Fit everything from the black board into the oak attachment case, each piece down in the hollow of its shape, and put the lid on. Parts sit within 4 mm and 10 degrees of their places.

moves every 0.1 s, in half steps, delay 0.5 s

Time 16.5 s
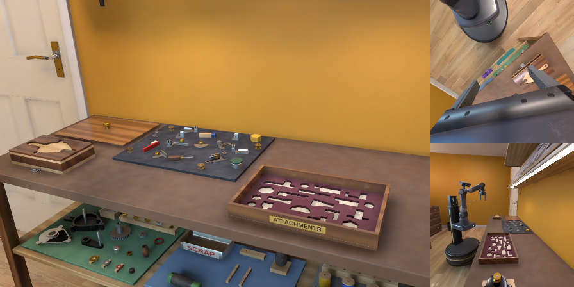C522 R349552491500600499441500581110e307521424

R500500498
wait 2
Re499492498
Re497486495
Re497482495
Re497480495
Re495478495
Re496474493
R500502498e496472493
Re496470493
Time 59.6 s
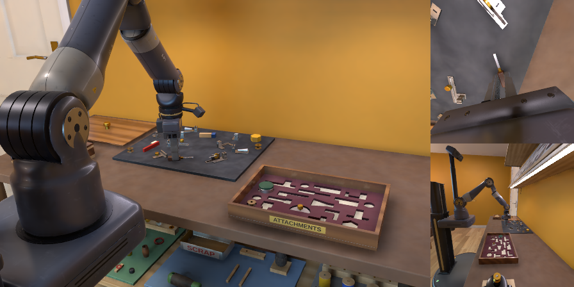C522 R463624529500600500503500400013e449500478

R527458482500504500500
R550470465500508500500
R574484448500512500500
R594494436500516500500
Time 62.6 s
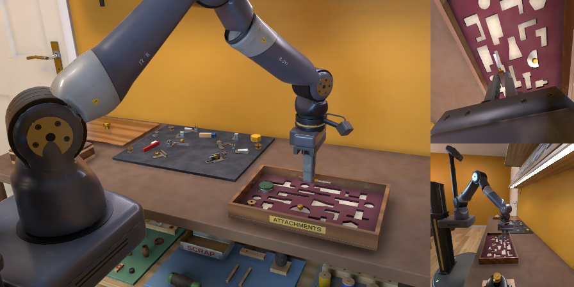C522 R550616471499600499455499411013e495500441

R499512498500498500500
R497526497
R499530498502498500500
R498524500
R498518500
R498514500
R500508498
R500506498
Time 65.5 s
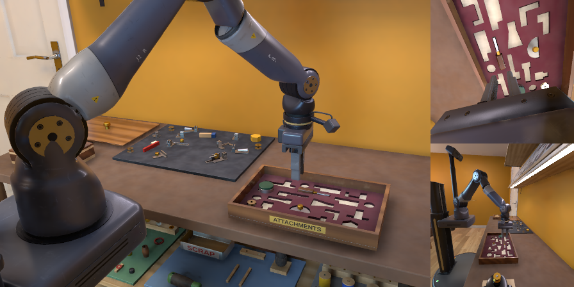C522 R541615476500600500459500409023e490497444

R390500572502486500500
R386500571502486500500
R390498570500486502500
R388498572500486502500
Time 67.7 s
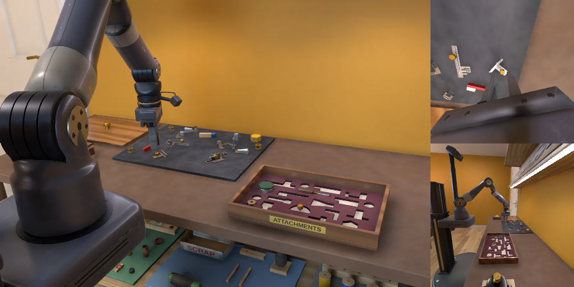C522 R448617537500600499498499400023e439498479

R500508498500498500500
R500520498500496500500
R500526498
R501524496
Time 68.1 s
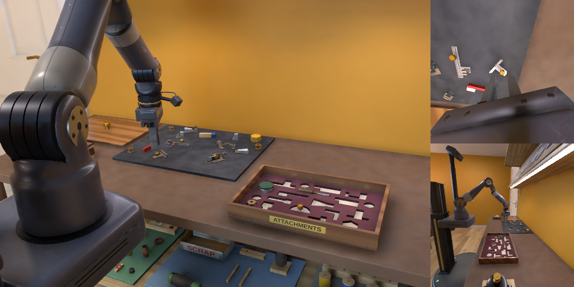C522 R448617537500600499498499400023e440498479

R500516498
R500510498
hold
hold
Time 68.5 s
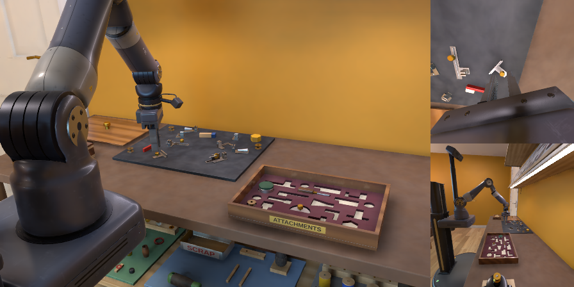C522 R448620537500600499499499400023e440499480

R500498498500500500484
hold
hold
hold
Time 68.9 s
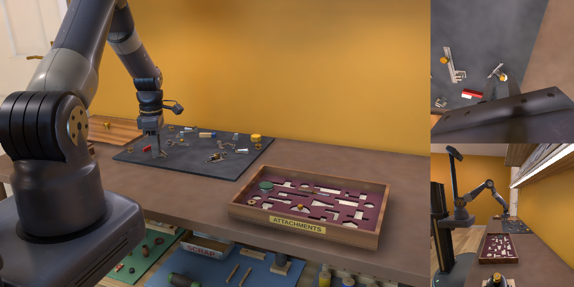C522 R448624537500600499500499400023e440502482

hold
hold
R501486496502500500504
R501474496
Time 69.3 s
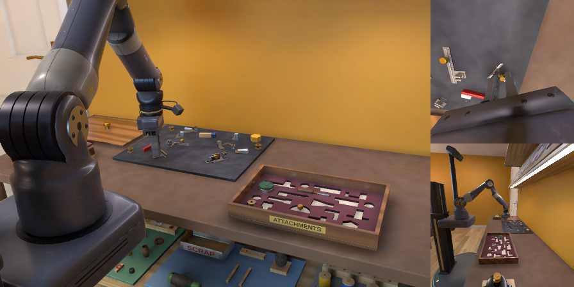C522 R448624537500600499500499400012e440502482

R503462497500502500500
R508454494500506500500
R525458481500514500500
R546470464500526500500
R570484447500540500500
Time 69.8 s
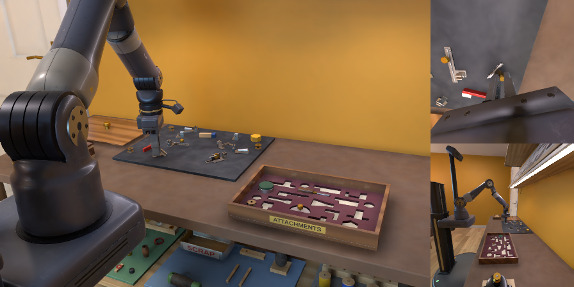C522 R448622537500600500500500400011e440501481

R586494432500552500500
R596498426500558500500
R598498425500558500500
R598498425500556500500
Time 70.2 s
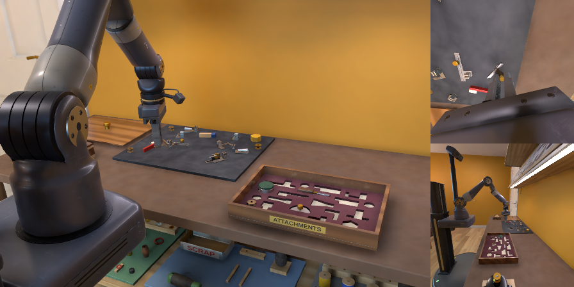C522 R452614534500600500491500400011e441495477

R601498423498558500500
R601498423498560500500
R600498425500560500500
R601500423500560498500
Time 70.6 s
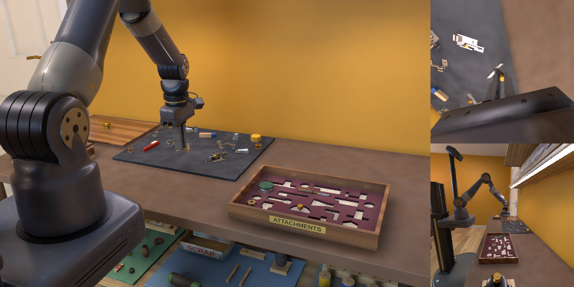C522 R471613520500600500453500412011e451490469

R598500425499558498500
R599500423498558500500
R598498425500558500500
R598498427500558500500
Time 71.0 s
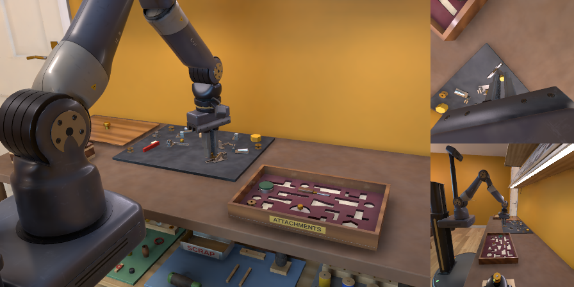C522 R493613503499600500419499441011e463488461

R600498425498558500500
R601500423499558498500
R600498425500560498500
R598500427500560500500
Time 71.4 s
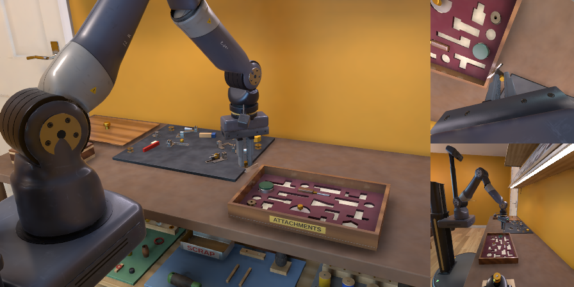C522 R515613487499600500402499482011e475488452

R598500425498558500500
R596504424499558498500
R593506428500556498500
R580508439500548500500
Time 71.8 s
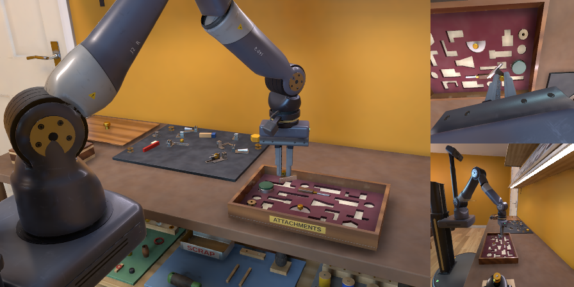C522 R538613470499600500404499527011e487492442

R563510451500538500500
R540508469500526498500
R518504484499512498500
R505500495498504500500
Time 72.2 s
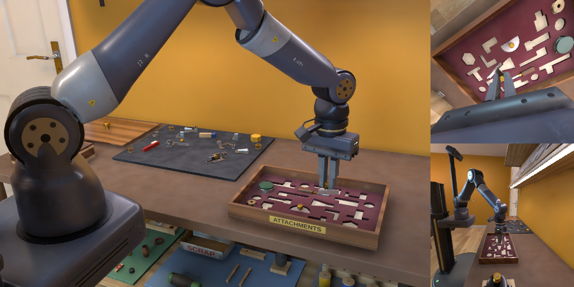C522 R560614454499600500426499567011e498499433

hold
hold
R498498500
hold
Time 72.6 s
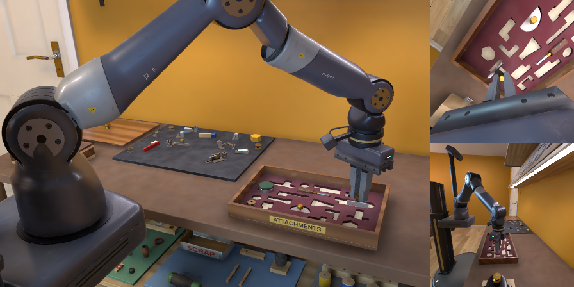C522 R572616445499600500445499584011e505508427

R498498501
hold
hold
hold
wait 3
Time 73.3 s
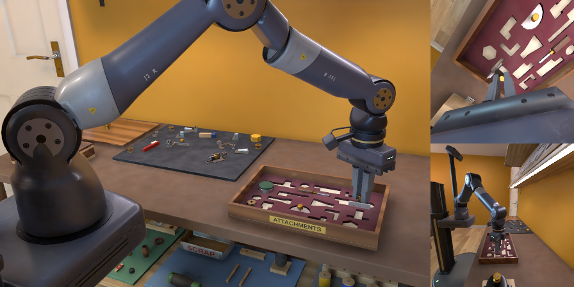C522 R572616445499600500446500584011e506509427

R496512499
R496526499
R498530500
R498526500
R498520500
R500512500
R500508500
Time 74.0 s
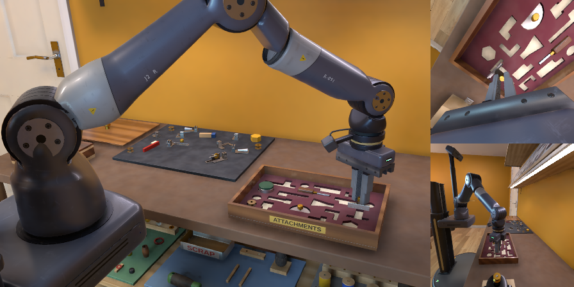C522 R572618445499600500446500584011e506509427

R498506500
hold
hold
R498500500500500500510
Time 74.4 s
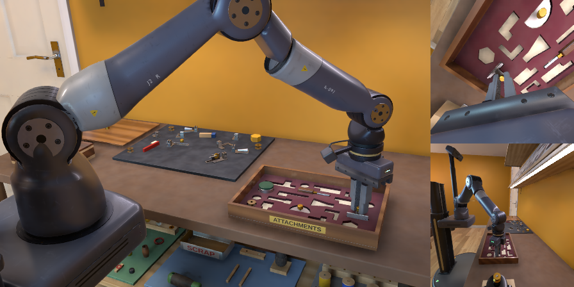C522 R572623445499600500446500584011e508513427

R498500500500500500506
hold
hold
R498494500
R498484500
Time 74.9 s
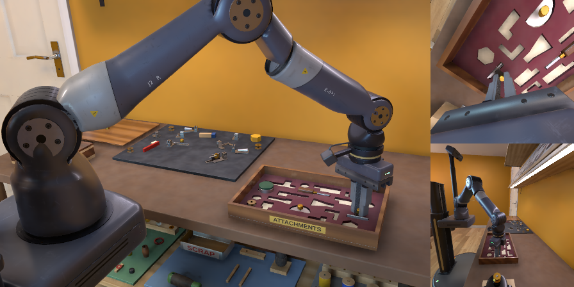C522 R572624445499600500446500584011e508514428

R498472500
R497464503
R492464517500500498514
R481470537
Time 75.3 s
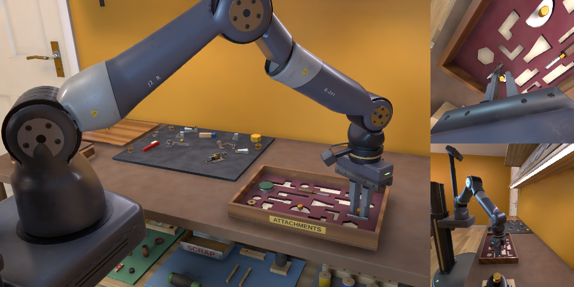C522 R572624445499600500446500584017e508514428

R469480560
R459490587
R450496603
R450498605
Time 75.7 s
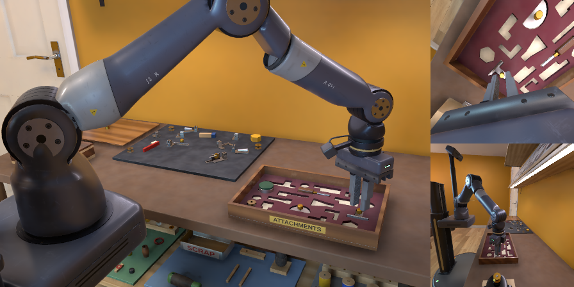C522 R572619445499600500446500584017e507510427

R449500609
R449500609
R449498607
R447498609
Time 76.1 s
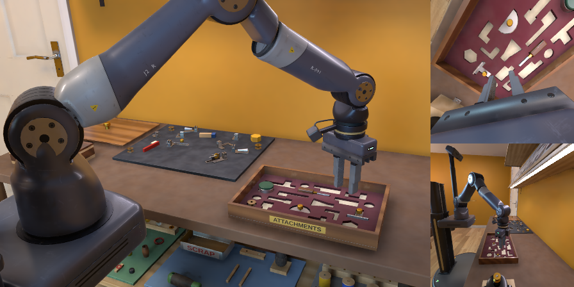C522 R566615458500600500446500584031e502506434

R447498609
R449498607
R447498609
R447500609
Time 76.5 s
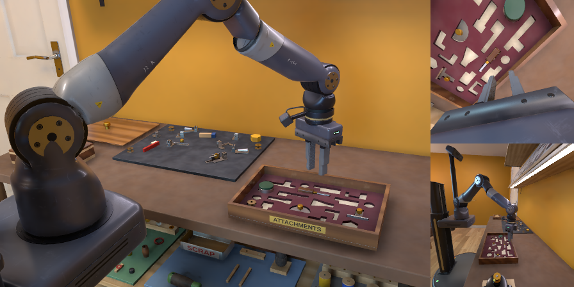C522 R555615482500600499446501584031e496507447

R449500607502500500500
R449504607
R454506596
R459506583
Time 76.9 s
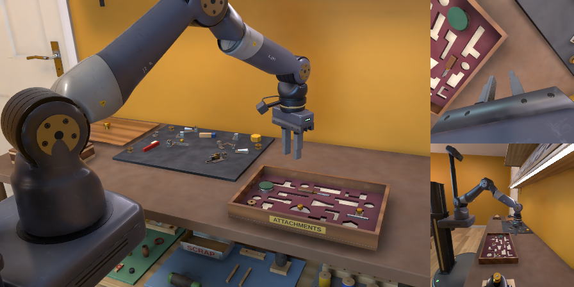C522 R544615506500600499446501584031e490511460

R471504559
R484504533
R495502511
R497500503
